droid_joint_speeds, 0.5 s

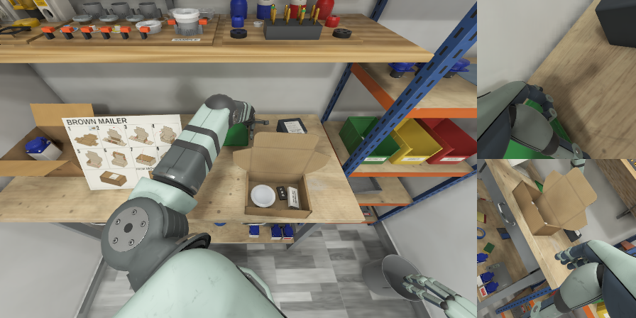R joints 151 105 42 129 62 -22 -114, 357 -270 1059, 12 19 -97, 44 87 23, 81, tips 12 -9 104, 17 85 106, 3 88 105, -11 89 102. L joints 103 21 -3 52 5 -16 14, 658 437 937, 0 -12 -99, -80 -59 7, 70, tips 13 9 104, 16 -29 60, 4 -119 95, -7 -27 56. Torso joints 823. Base. Head 41 52. Camera 111 49 1549, 46 41 -78, 66 -75 0

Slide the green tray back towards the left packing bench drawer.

[0.00, 0.00, 0.00, 0.00, 0.00, 0.00, 0.00, 0.00, 0.000, 0.000, 0.000, 0.000, 0.000, 0.000, 0.000, 0.000, 0.000, 0.000, 0.000, 0.000, -0.12, 0.00, 0.02, -0.11, -0.02, 0.00, 0.01, 0.13, 0.000, 0.000, 0.000, 0.000, 0.000, 0.000, 0.000, 0.000, 0.000, 0.000, 0.000, 0.000, 0.000, 0.000, 0.000, 0.000, 0.00, 0.00]
